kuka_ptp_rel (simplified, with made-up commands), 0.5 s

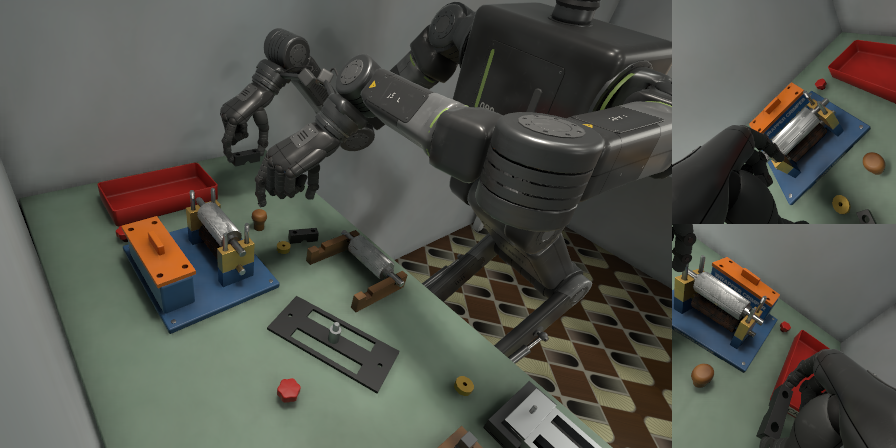R joints 24 27 3 118 36 -98 6, 468 -283 114, -1 8 -100, 99 17 0, 35, tips 15 12 124, 15 79 125, 6 45 63, -10 43 56, -22 42 50. L joints 94 9 -95 102 51 -85 95, 467 -71 145, 0 -3 -100, -100 3 0, 48, tips 15 -4 124, 15 -90 125, 6 -44 74, -10 -41 66, -22 -39 59. Torso joints 255. Base. Camera 725 467 544, -45 -66 -60, -87 47 14

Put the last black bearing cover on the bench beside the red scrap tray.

R: PTP_REL {A1 -10.72, A2 -1.66, A3 1.16, A4 -4.04, A5 -2.45, A6 12.85, A7 -5.57}
R: GRIP(19.7)
L: PTP_REL {A1 -2.72, A2 -12.40, A3 -0.15, A4 -29.65, A5 -0.34, A6 2.49, A7 -7.82}
L: GRIP(47.7)
SET_torso({t1 1.2})
